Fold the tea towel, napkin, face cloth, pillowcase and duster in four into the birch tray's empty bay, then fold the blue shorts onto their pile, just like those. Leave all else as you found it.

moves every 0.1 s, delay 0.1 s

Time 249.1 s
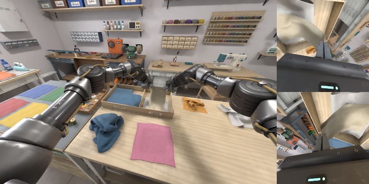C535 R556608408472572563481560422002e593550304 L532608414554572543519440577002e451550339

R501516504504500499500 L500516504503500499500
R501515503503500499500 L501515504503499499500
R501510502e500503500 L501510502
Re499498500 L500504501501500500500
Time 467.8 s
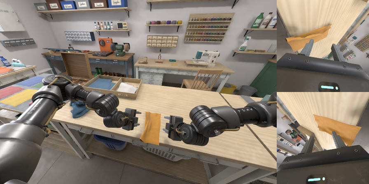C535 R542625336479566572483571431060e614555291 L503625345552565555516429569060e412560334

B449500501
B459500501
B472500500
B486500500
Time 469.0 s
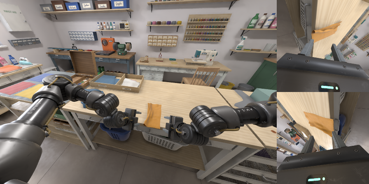C535 R542625336479566572483571431060e615555294 L503625345552565555516429569060e413560337

hold
hold
R494513504504499500500 L508513500503501499500
R488526508507499500500 L516526502507501497500
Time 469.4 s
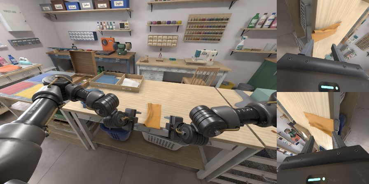C535 R542625336479566572483571431060e615555294 L503625345552565555516429569060e413560337

R486534510508499499500 L518534503508501497500
R486530510508499499500e509558488 L516531504508501497500
R487527508508499499500e512557481 L514527502507501498500
R489523506508499500500e510552479 L511523501507501498500
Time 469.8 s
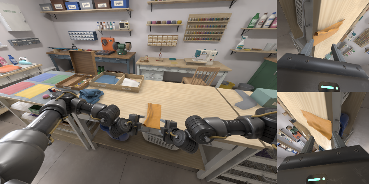C535 R536638339479558578486578439060e618581290 L510638346555558560515422561060e408591330

R492520506507499500500e502542485 L512519502507501497500e493557472
R495520508507500500500e495533491 L510521504506501498500e497553472
R498518509506500499500e490525497 L505520507506500498500
R500517509506500499500 L502517509506500498500
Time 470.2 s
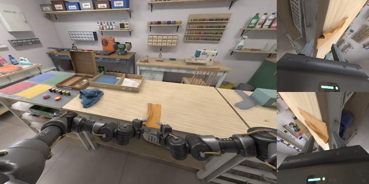C535 R533646342478552583486582445060e617593286 L514646347557552563514418555060e406606324

R502516509506500499500 L501517508506500498500
R503514509505500499500 L502514509505500499500
R503508512 L503509511
R503501515 L504501515
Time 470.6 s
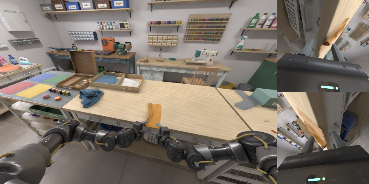C535 R534652346480547586488586451060e614598287 L515652350558547567513414549060e408615319

R504499516 L504498516
R504497513 L503497514
R502493508 L502493508
R500489503 L500490503
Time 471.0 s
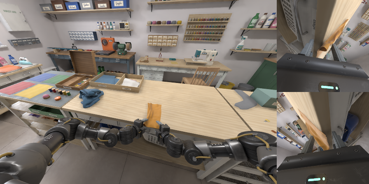C535 R535652351480546586488587451060e614597286 L516652356558546567512413549060e409613320

R500487500e503491502 L499488500
R500489500e502492502 L500489500
L501493500
hold
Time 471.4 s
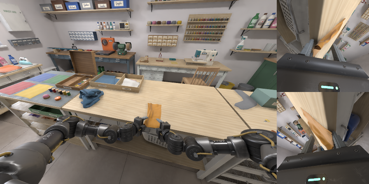C535 R535648352480546586488587451060e616595287 L517648357558546567512413549060e408611322

L500500500
hold
R500500499501500500490 L500500500500500499490
L500500499
R500500498500500500481 L500500499500500500483
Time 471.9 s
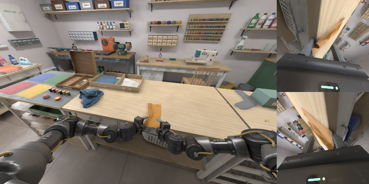C535 R535648352480546587488587452059e616595287 L517648357558546567512414549057e408610322

R500500499 L500499499
R500499500500500500490 L500498501501500500490
R500501499 L500500500
R500502499501500500491 L500499501501499499489
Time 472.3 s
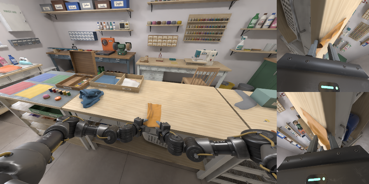C535 R535648351479546586488586451031e616595287 L516649355558547566513414549032e408611322

R499504498 L500500501
R499504498500500500490 L500502500501500500491
R499503498 L500504498
R500503498 L500503499
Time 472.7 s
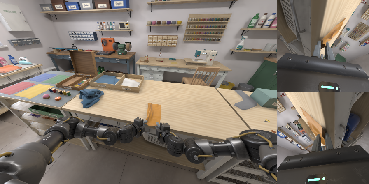C535 R535649351479545587488587452012e615596287 L516649355558546567512414549012e408612321

hold
L500502499
Le501498502
R500500500500500500496 L500502499500500500496
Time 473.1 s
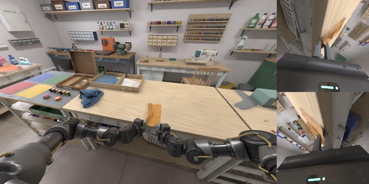C535 R535650350479546587488587452012e615596287 L516650355558546567512413548012e408612320

hold
hold
hold
R499500500500500500495 L501500500500500500495
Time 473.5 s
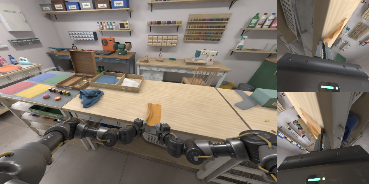C535 R535650350479546587488587452006e615596287 L516650355558546567512413548006e408612321

R499501499
L500501500
hold
hold
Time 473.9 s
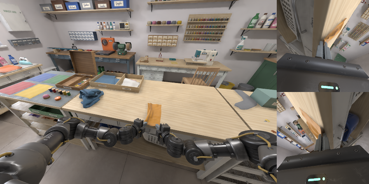C535 R535650350480546587488587452002e615597287 L516650354558545567512413548002e408612321

hold
R500488504497500501500 L502488503496500500500
R501476507494500502500e512478501 L503476507493500501500e499468519
R503466510492500502500e510465507 L503465510491500502500e504449529
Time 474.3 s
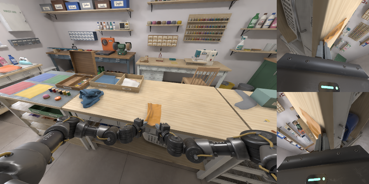C535 R534647351479547586487586450002e615596287 L517647355558547566512414550002e408611321

R504466509491500502500e504463511 L502466509491500503500e510446529
R504466510490500502500e498464512 L501465510490500503500e516449526
R506468511489500502500 L502468511489500503500e519452522
R506469512488500501500 L503468513489500503500e521453518
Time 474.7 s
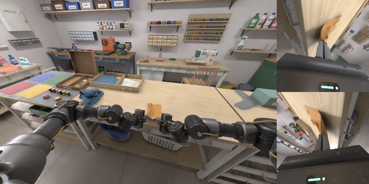C535 R536632355476557579484578439002e618579291 L518633360557558559515423562002e413588334

R507470512487500501500 L505468513488500504500
R506470511488501502500 L505469512488500504500
R506469512488501502500 L504469512488499503500
R505469512489500502500 L505469512489500503500
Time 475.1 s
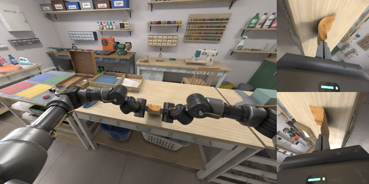C535 R538622359475567570482568429002e616567294 L519622364554567550518433572002e419575338

R505468512489500502500 L505468513489500503500
R505469512489500503500 L505468512489500503500
R506467512489500503500 L506467511489500502500
R506466512490500502500 L507465511490500502500
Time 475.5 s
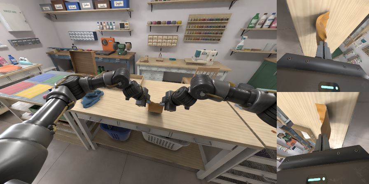C535 R540609364472576559480555419002e614556295 L521609369551576539520445581002e424562340

R506465511490500502500 L506466511490500502500
R505465511490500502500 L506465511490500502500e519464498
R506465511490500502500 L506465511490500502500e519456495
R506466511491500502500 L506465512491500503500e522453492
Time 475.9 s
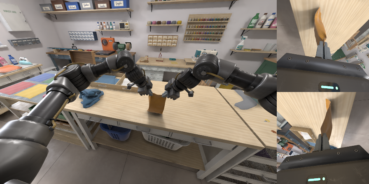C535 R543595369470583548478543412002e610545296 L524595373549582528521458588002e431550340

R506466511490500502500e478466501 L506466511491500503500e526453489
R505466511491500502500e474463500 L506465510491500502500e527458488
R504465509493500502500e474462498 L505465508493500502500e527465487
R504466506494500501500e474467497 L503466506494500501500e527469486
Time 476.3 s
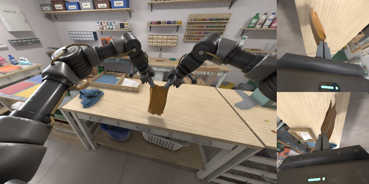C535 R545582373467587537477530407002e601532297 L526582378546587517523470593002e441532336

R504467505494500501500e470468496 L503467505494500502500e529470484
R504467505494500501500e464470497 L503467505494500502500e533470481
R504467506494500501500e458472497 L504467505494500502500e539471478
R503472504496500501500e461480498 L504473505496500501500e535479480
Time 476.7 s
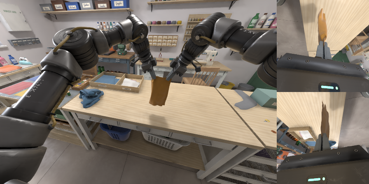C535 R547567376465589528477521405002e585517295 L528567380544589509524479595002e457517327

R501484502e477490499 L502484503
Re492498500 L500495501
hold
R500501501
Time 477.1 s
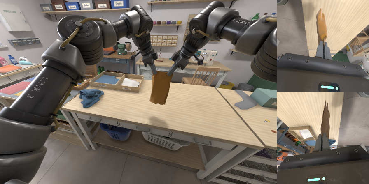C535 R547562376465590527477520405002e579514295 L528562381544590507524481595002e462514324

hold
hold
hold
L500500499
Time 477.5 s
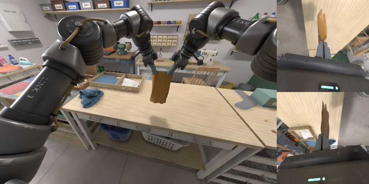C535 R547562376465589527477520405002e579514295 L528562381544590507524481595002e462514324

hold
hold
hold
hold
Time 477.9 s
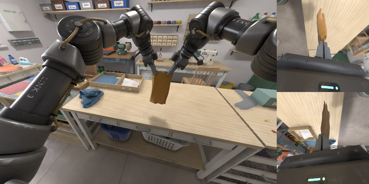C535 R547562376465589527477520405002e579514295 L528562381544590507524481595002e462514324

B500500501
B500500506
B500500515
B500500525
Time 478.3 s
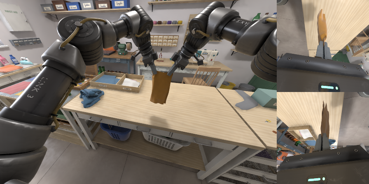C535 R547562376464589527477520405002e579514295 L528562381544590507524481595002e462514324

R497500500 B500500535
L497500500 B500500544
R497500500 L497499500 B500500551
R498499500 B500500559
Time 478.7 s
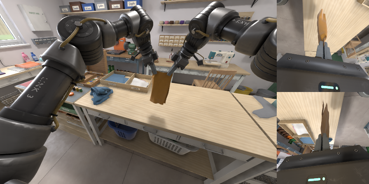C535 R547563376464589527477520405002e580514293 L528563381544590507524481595002e463514325

L499499500500499500500 B500500565
L499500500 B500500571
L498500500 B500500576
R498500500 B500500580
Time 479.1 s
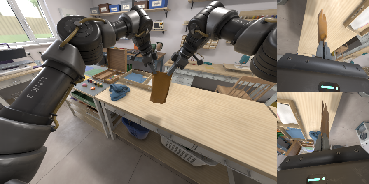C535 R546562376464589527477520405002e581514293 L528562381543590508523481595002e464514325

B500500583
B500500584
B500500584
B500500584
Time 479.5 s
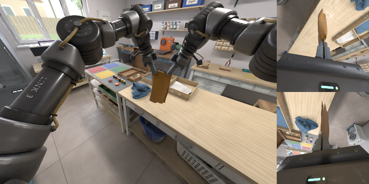C535 R546563377465590527477519405002e578514295 L528562381544590508523481595002e461514324

B500500583
R500499499 B500500580
B500500576
B500500572
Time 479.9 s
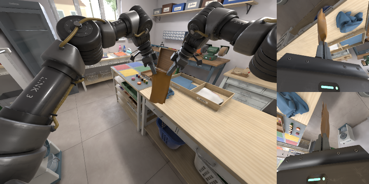C535 R546563377465590527477519405002e581514292 L528562381544590508523481595002e464514325

B500500564
B500500557
R502499499 L502500499 B500500550
B500500543
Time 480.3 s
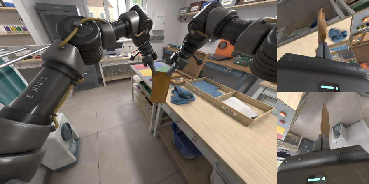C535 R546562377465590527477520405002e579514295 L528562381544590508523481595002e461514324

R502500499 L502500499 B500500533
B500500523
R502500499 B500500514
R503500499 L503499499 B501500506
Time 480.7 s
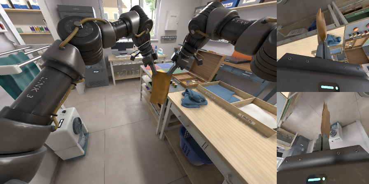C535 R547562376465590527477520405002e579514295 L528562381544590508523481595002e462514324

B506500501
B514500499
B524500499
R500502504499500500500 L500503504 B533500499
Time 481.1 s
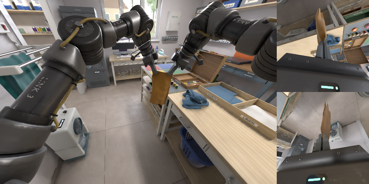C535 R547562377465589528477520405002e579515295 L529562381544590508523480595002e461514324

B542500499
B549500499
B555500499
B560500499
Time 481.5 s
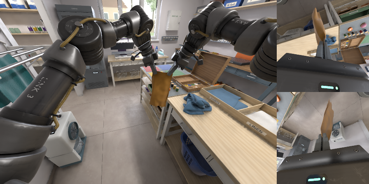C535 R547562376465590527477519405002e578514292 L528562381544590508523481595002e461514321

B564500498
B567500498
B567500499
B567500499
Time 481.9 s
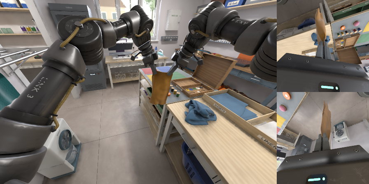C535 R547562376465590527477519405002e578514292 L528562381544590508523481595002e461514320

B564500499
B562500499
B558500499
B553500499
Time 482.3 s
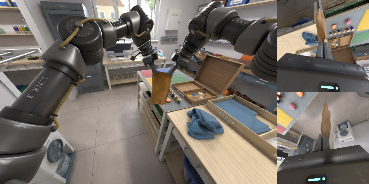C535 R547562376465590527477519405002e578514292 L528563381544590508523481595002e461514321

B545500499
B538500499
B529500500
B520500500
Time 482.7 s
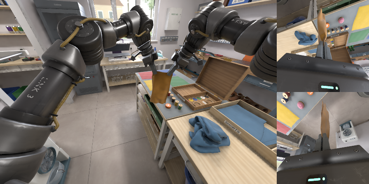C535 R547563376465590526477519405002e578514293 L528563381544590507523481595002e461514321

B511500500
B504500498
B500500492
B500500482
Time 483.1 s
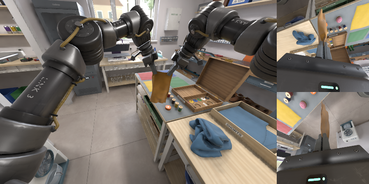C535 R547562376465590527477519405002e579514295 L528562381544590508523481595002e462514324

B500500472
R503501500 L503501500500501500500 B500500463
B500500454
R502500499 L502500499 B500500446
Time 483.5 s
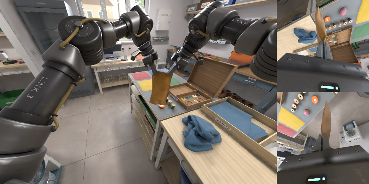C535 R547563376465590527477519405002e577514296 L529563381544590507524481595002e460514323

B500500439
R501499498 B500500433
R501499499500501500500 L502499499 B500500427
B500500422
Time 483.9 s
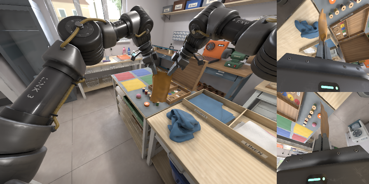C535 R548562376465590527476519405002e579514295 L529563381544589507524481595002e462514324

B500500419
R501499499 B500500416
R501499498 B500500416
B500500415
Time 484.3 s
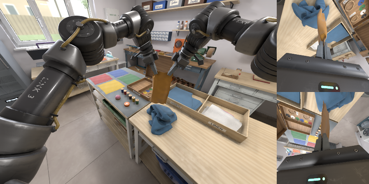C535 R548562376465590527476519405002e579514295 L529563381544590507524481595002e462514324

B500500416
B500500419
B500500422
B500500427
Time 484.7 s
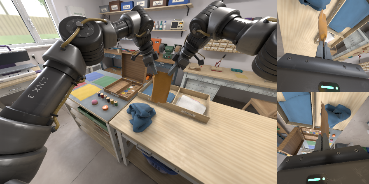C535 R548562376465590527476519405002e577514297 L529563381544590507524481595002e459514323

B500500432
R498499500 B500500438
B500500445
B500500454
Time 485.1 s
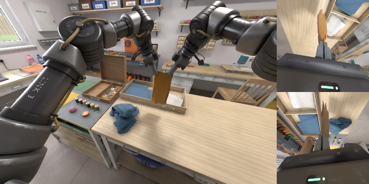C535 R547562376465590527476519405002e579514295 L529563381544590507524481595002e462514324

R498500500 L498500500 B500500462
L497499500 B500500471
R498500500 B500500481
B500500490
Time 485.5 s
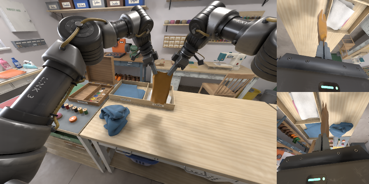C535 R547562376465590527476519405002e578514296 L529562381544590507524481595002e461514324

R497500500 L498500500
hold
hold
hold
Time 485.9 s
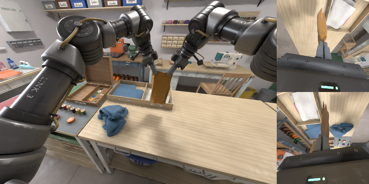C535 R547562376465590527476519405002e579514295 L528562381544590507524480595002e461514324

hold
hold
B507500500
B520500500
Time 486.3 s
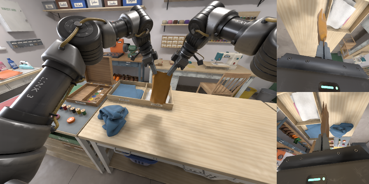C535 R547562376465590527476519405002e579514295 L528562381544590507524481595002e461514324

B535500501
B545500502
B547500502
B542500501
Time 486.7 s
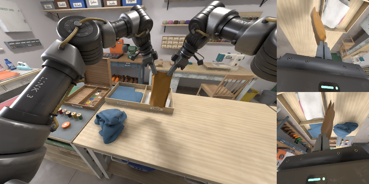C535 R547562376465590527476519405002e578514292 L528562381544590508524480595002e461514322

B529500501
B513500501
hold
hold
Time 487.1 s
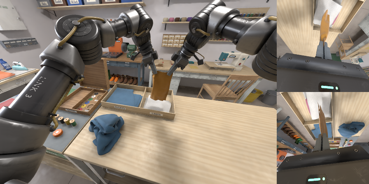C536 R546563374465590526476518405002e579513289 L528563379544590507524481595002e458513318

hold
hold
hold
hold
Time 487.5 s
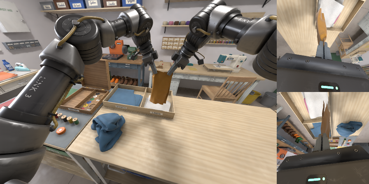C534 R547561376465590528476520405002e580514297 L528561381544589508524480595002e462514326

hold
hold
hold
hold
